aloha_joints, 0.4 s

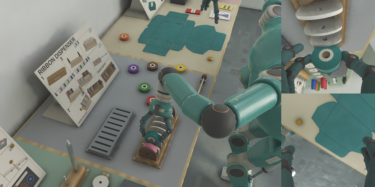R joints 126 114 -85 120 111 -96 89, 380 -401 983, 0 0 -100, 57 -82 -1, 126, tips 0 -75 146, 12 74 147, -12 74 147. L joints 108 89 -85 121 76 -98 41, 457 399 873, 6 48 -88, -97 24 6, 61, tips 0 32 145, 12 -54 146, -12 -36 147. Torso joints 383. Base. Camera 284 1079 1750, 23 -69 -68, -95 -31 -1
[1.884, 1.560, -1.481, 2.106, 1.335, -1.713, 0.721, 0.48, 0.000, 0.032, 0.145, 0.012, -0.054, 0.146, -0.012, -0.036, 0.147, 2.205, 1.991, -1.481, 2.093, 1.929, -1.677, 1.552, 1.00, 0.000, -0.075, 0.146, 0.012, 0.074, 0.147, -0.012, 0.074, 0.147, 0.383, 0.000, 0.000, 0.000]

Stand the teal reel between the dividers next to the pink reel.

[1.818, 1.532, -1.503, 2.100, 1.276, -1.660, 0.757, 0.37, 0.000, 0.025, 0.143, 0.012, -0.055, 0.147, -0.012, -0.024, 0.145, 2.205, 1.992, -1.481, 2.093, 1.929, -1.677, 1.552, 1.00, 0.000, -0.075, 0.146, 0.012, 0.074, 0.147, -0.012, 0.074, 0.147, 0.383, 0.000, 0.000, 0.000]
